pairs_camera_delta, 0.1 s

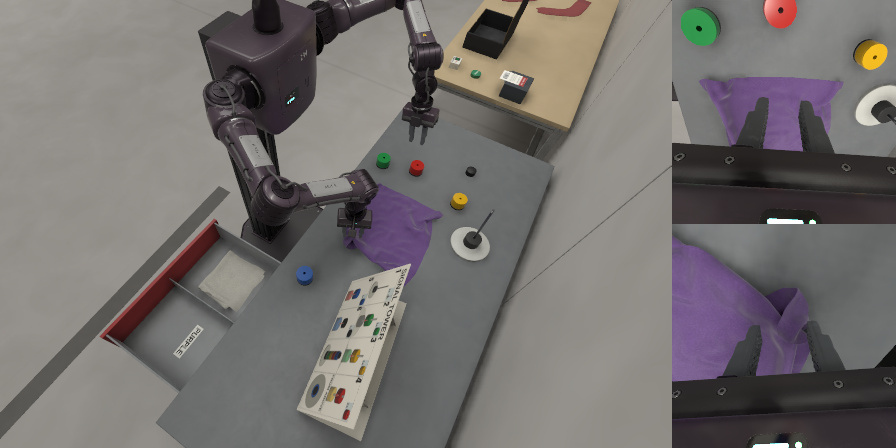R 58 33 1255, -3 53 85, -100 -7 1, 45. L 283 -296 1264, 6 66 75, 86 35 -38, 30. Base. Camera 1937, 3 -53 -85

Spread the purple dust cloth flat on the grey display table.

R: position x=+0 y=+3 z=+5 rotation rx=+0.0 ry=+0.1 rz=+0.0 | L: position x=+0 y=+0 z=+0 | base forward=+0 left=+0 turn_left=+0.0
